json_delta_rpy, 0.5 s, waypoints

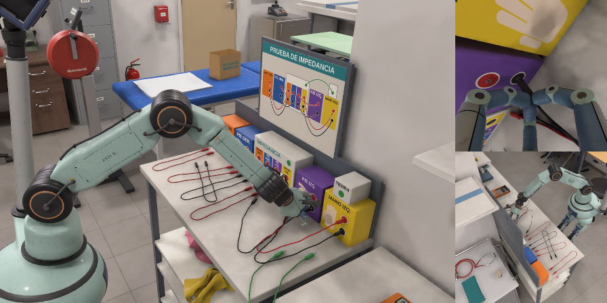R 681 -168 899, 68 18 -71, -72 -3 -70, 3, tips 0 -10 130, 10 4 132, -7 2 133. Camera -59 -963 1677, 44 77 -47, 87 -49 1

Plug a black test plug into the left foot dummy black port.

{"arm": {"position": {"x": 13.5, "y": -0.3, "z": 0.6}, "rotation": {"roll": 0.0, "pitch": -0.1, "yaw": 0.0}, "grip": 0.00, "thumb": {"thumb_x": 0.0, "thumb_y": 1.6, "thumb_z": -0.8}, "index": {"index_x": -6.9, "index_y": -2.3, "index_z": -4.0}, "middle": {"middle_x": 7.9, "middle_y": -2.3, "middle_z": -5.2}}}
